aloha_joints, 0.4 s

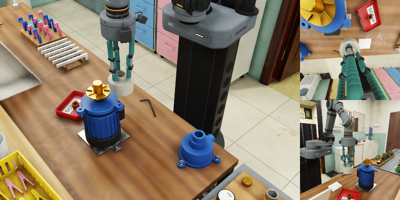R joints -31 41 15 123 -13 49 -56, 485 30 154, 1 0 -100, 55 -83 1, 37. Torso joints 751. Base. Camera 1048 639 732, -58 -50 -64, -66 75 1
[-0.537, 0.711, 0.255, 2.144, -0.220, 0.848, -0.985, 0.29, 0.751, 0.000, 0.000, 0.000]

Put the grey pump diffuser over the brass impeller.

[-0.461, 0.548, 0.192, 1.783, -0.386, 1.369, -1.063, 0.25, 0.751, 0.000, 0.000, 0.000]
